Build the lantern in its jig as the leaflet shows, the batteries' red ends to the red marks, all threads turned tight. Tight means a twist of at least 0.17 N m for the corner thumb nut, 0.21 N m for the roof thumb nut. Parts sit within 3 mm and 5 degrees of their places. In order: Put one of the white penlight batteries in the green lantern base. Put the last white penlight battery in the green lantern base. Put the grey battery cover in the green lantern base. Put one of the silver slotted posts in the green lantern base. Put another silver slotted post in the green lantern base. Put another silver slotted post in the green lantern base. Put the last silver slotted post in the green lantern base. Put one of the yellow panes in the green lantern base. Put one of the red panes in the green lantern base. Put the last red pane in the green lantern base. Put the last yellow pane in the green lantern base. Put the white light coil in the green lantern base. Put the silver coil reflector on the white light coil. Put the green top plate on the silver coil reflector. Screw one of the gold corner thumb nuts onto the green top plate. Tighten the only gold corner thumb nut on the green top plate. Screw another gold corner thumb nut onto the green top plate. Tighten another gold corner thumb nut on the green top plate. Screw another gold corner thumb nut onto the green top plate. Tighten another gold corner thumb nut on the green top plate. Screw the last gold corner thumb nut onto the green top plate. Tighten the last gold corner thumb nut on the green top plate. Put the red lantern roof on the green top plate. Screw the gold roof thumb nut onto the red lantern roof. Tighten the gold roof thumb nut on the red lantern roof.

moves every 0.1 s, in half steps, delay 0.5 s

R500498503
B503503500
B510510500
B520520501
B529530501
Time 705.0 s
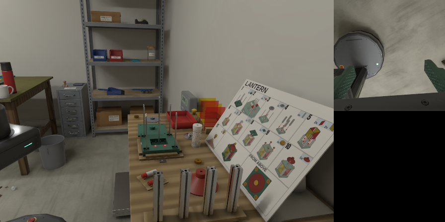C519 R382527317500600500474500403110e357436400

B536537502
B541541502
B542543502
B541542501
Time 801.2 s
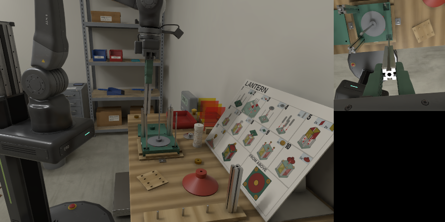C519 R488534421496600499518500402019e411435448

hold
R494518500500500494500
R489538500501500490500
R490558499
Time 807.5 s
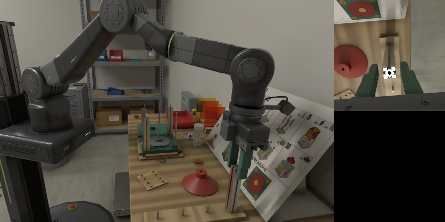C519 R543571356500600501519501402034e472485409

R499472501
R497442503
R497410506
R494392511500496500500
R487388527500484500500
R479398544500472500500
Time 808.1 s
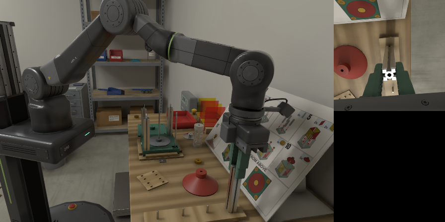C519 R543571356500600501519501402019e472485409

R469416568499458501500
R461436588499446501500
R457452601499438501500
R452466605499436501500
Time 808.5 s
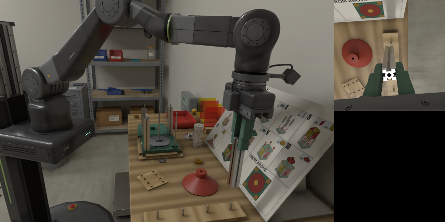C519 R543551357500600500522500402019e469479411

R452472605499434501500
R452472605499432501500
R452472608499432501500
R452472608499434501500
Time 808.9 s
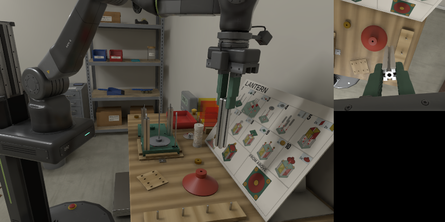C519 R536535373500600499554500416019e460464421

R454472603499436501500
R454474598500438500500
R461480582500448500500
R469488565500458500500
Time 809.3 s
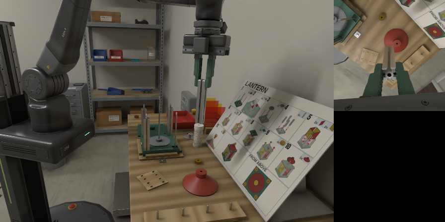C519 R525529396500600497588499453019e446450434

R482510541500472500500
R489528523500486500500
R494538509
R499534501
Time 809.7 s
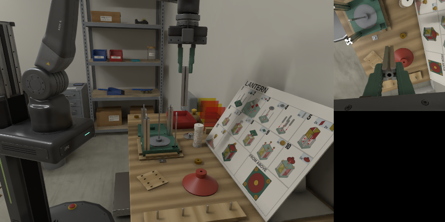C519 R515523418501600496600499500019e431441445

R499518499
hold
R497498500500500500500
hold
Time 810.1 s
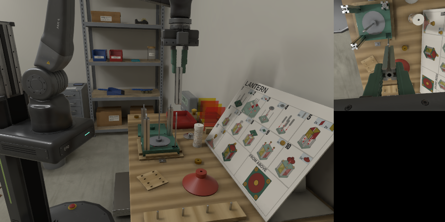C519 R512527427501600496598500518019e425439449

hold
hold
hold
hold
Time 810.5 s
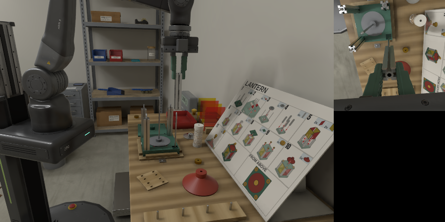C519 R512531426501600496598500518019e427439449

hold
R496498499
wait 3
R497508500499500501500
R497518500
R497520503
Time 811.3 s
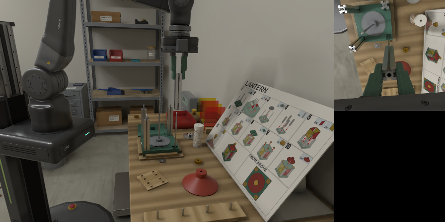C519 R512531426501600496598500518019e427440449

R496518504
R497516503
R499516501500498500500
hold
hold
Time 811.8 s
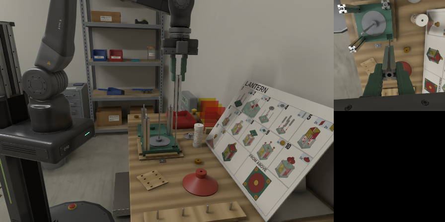C519 R512533426500600496598501518019e428440449

R496498501
hold
R497502500
R499516496506500500500
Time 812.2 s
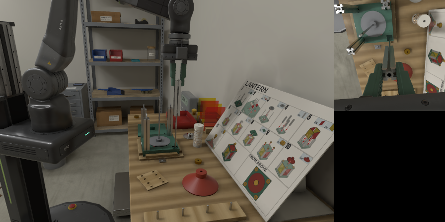C519 R512537427500600495598501518019e429440449

R500536492510500501500
R500556492
R499572496503500500500
R499580499
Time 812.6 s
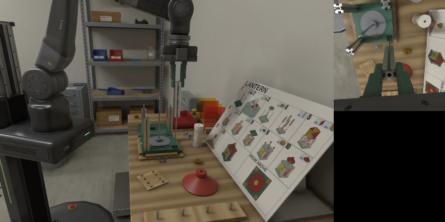C519 R512538427500600495598501519019e429440449

R497582500
R497570500
R497554500
R497534500
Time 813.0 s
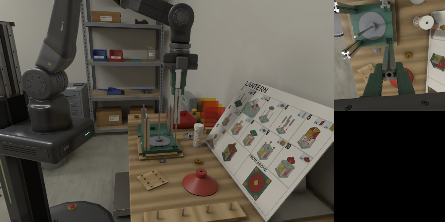C519 R512546425499600499598501519019e434442447

R497520500500500500510
R497508500
R497502500
hold
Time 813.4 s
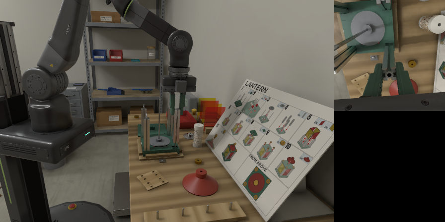C519 R512563425500600500598500519019e443447446

hold
R500500500
hold
hold
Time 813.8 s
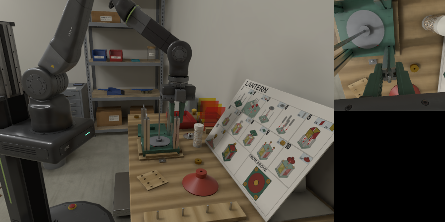C519 R512569425500600500598500519019e446449446

R497498500
hold
hold
R497472500
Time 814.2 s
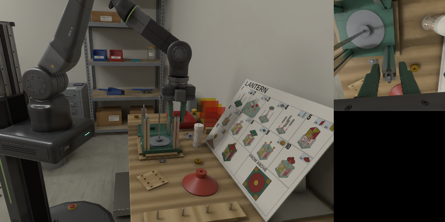C519 R512569425500600500598500519029e446449446

R499444501500502500492
R504428510500508500500
R514428523500516500500
R527448544500532500500
R541472563500548500500
R554492582500562500500
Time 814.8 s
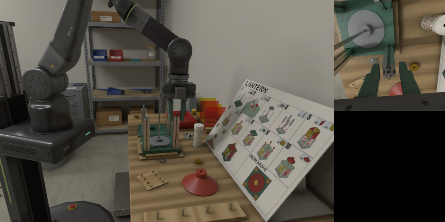C519 R512565425500600500598500519029e445448446

R561504594500570500500
R564508600500574500500
R565508602500576500500
R564508600501578499500
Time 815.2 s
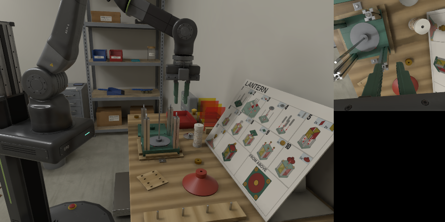C519 R516552432500600500600500500021e439445449

R564508600501578499500
R564506597501576499500
R563506596501574499500
R554506585501566499500
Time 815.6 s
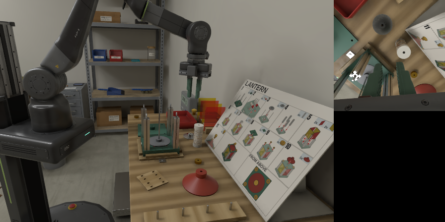C519 R531553453499600499586500449021e448450457

R544508569500554500500
R528520545500536500500
R516534524501520499500
R506538508501510499500
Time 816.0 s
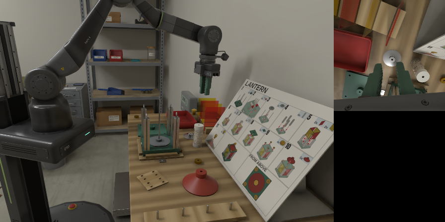C519 R545555475499600500543500410021e458460468

R500532500
R499518499
R497504497
hold
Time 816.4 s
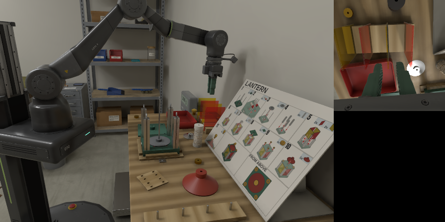C519 R554559489499600500510500400021e467470476

hold
hold
hold
hold
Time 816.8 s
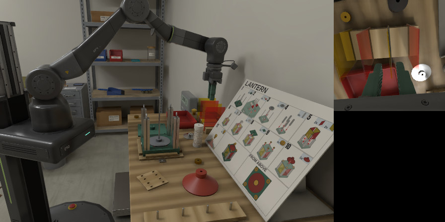C519 R555565490499600500507500400021e469473477

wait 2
R497518497500500497500
R496540496
R497544497
R499536499500500500478
R499520499
R499506499
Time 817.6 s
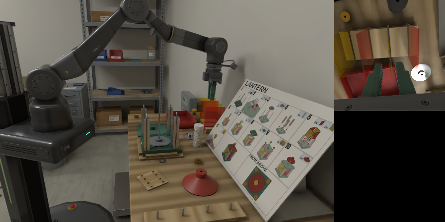C519 R555565490500600500507500400021e469473477

hold
hold
hold
hold
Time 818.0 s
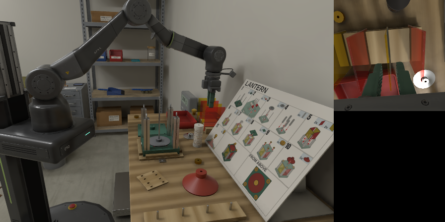C519 R555574489500600500507500400021e471475478

R496470499
R496438499
R494404497500502500500
R490386493500506500500
R477380483500512500500
R460386472500522500500
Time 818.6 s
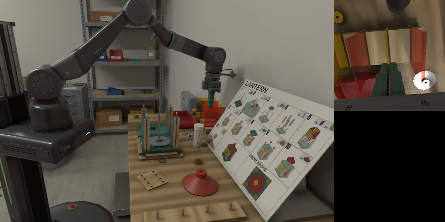C519 R555575489500600500507500400002e471476478

R439402456499534499500
R421422444499544499500
R409444435499550499500
R404460430499556499500
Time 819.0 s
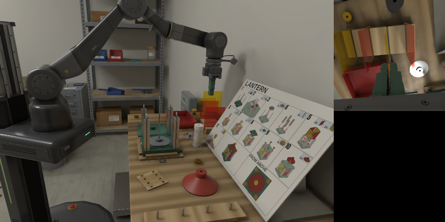C519 R554556489501600500505500400002e466469476

R401468427499558499500
R399470425499558499500
R399472425499558499500
R398472427497558500500
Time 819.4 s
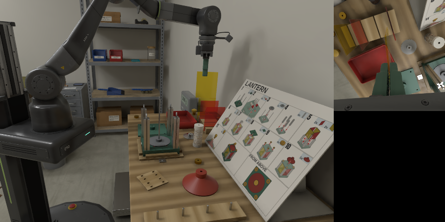C519 R539533478502600499476500403002e446450467

R398472427499558501500
R399472428499556499500
R406476433499554499500
R416482440499548499500
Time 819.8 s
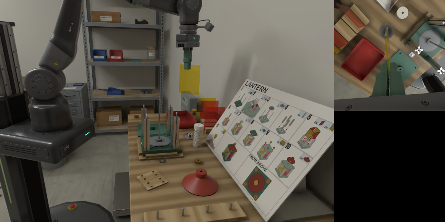C519 R520527464503600498441500419002e430441460

R436504454499536501500
R456528468499526501500
R480556483499514501500
R493572493
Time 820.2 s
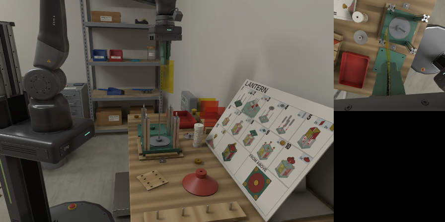C519 R498521448502600496412500452002e409435453

R499564499
R500544500
R500520500
R499506501
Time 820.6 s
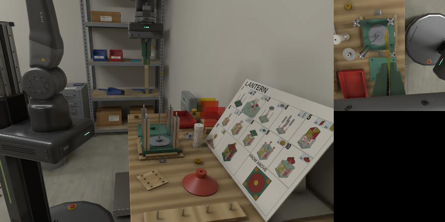C519 R484522438501600495402500480002e397433451

hold
hold
hold
hold
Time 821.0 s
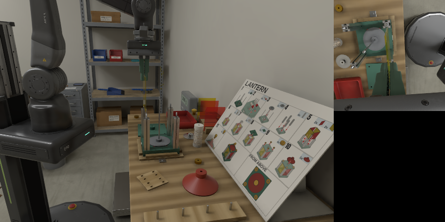C519 R483536437501600495402500482002e402433451

hold
R500500500
hold
R500500500
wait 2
R500506500
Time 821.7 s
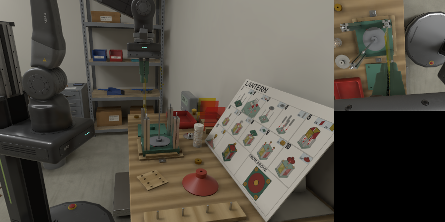C519 R483537437501600495402500482002e402433451

R503510500499502499500
R503512500
R499510501501500499500
R497506503
R496506504
R497508503501500501500
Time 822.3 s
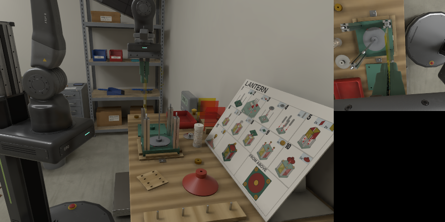C519 R483537437501600495402500482002e403434451

R499510499504500501500
R499512496506500503500
R499514496504500501500
R499514499501500501500
